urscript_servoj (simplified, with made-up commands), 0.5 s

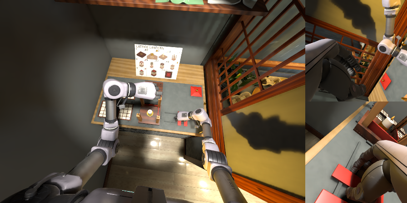R joints 18 12 40 -128 72 62, 426 -200 26, 0 0 -100, -2 100 0, 27, tips 15 23 125, 22 66 126, 5 66 126, -11 40 66, -27 38 59. L joints 16 1 112 -122 93 97, 458 28 435, 48 -34 -81, 16 94 -30, 26, tips 15 -26 124, 22 -68 125, 5 -68 125, -11 -40 66, -27 -37 59. Torso joints 712. Base. Camera 215 7 949, 36 5 -93, 13 -99 0
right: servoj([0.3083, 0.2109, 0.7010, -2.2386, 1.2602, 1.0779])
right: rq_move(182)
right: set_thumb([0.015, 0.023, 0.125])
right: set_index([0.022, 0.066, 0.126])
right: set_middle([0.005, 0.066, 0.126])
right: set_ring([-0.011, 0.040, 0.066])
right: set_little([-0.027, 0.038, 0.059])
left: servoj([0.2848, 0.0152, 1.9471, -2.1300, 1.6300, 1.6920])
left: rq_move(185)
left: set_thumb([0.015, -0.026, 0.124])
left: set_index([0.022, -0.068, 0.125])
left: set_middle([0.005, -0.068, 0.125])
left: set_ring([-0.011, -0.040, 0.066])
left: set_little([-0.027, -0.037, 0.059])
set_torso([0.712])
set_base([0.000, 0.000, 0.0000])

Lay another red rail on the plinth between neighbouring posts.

right: servoj([0.2678, 0.2224, 0.8477, -2.2397, 1.3386, 1.1114])
right: rq_move(229)
right: set_thumb([0.017, 0.046, 0.119])
right: set_index([0.021, 0.057, 0.122])
right: set_middle([0.005, 0.057, 0.121])
right: set_ring([-0.011, 0.040, 0.060])
right: set_little([-0.027, 0.038, 0.056])
left: rq_move(186)
left: set_thumb([0.015, -0.027, 0.124])
left: set_index([0.022, -0.068, 0.126])
left: set_middle([0.005, -0.068, 0.126])
left: set_ring([-0.012, -0.040, 0.066])
set_base([0.000, 0.000, -0.0002])
